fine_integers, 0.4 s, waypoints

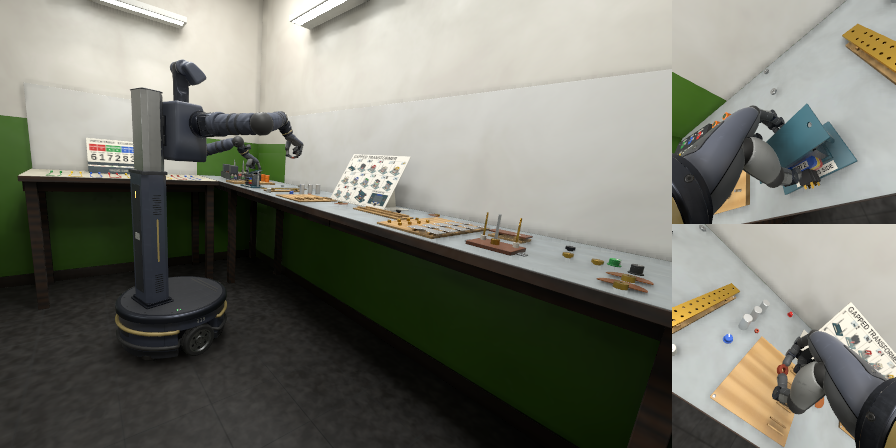R 452 -394 1027, 0 0 -100, 99 -14 0, 5, tips 18 31 106, 18 59 108, 6 44 68, -10 41 61, -22 40 55. L 582 89 913, 1 1 -100, -99 15 -1, 65, tips 15 -7 124, 23 -86 125, 7 -87 126, -10 -41 65, -22 -40 58. Base. Camera -800 -1587 1025, 80 56 -19, 58 -81 8
45241,-39399,102721,23668,20627,-11,521,1779,3148,10618,1846,5940,10774,630,4398,6757,-985,4146,6059,-2178,4032,5454,58195,8902,91304,-20422,23651,37,6472,1497,-688,12422,2325,-8634,12535,661,-8686,12566,-1031,-4059,6503,-2204,-3953,5834,0,0,0

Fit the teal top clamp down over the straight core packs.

45229,-39390,102732,23668,20625,-11,140,1792,3245,10529,1833,5616,10634,629,4401,6772,-988,4148,6073,-2154,4032,5454,58288,9285,92323,-21055,25050,-2957,6514,1512,-676,12422,2318,-8631,12531,660,-8699,12569,-1032,-4065,6641,-2180,-3955,5836,5,0,-4
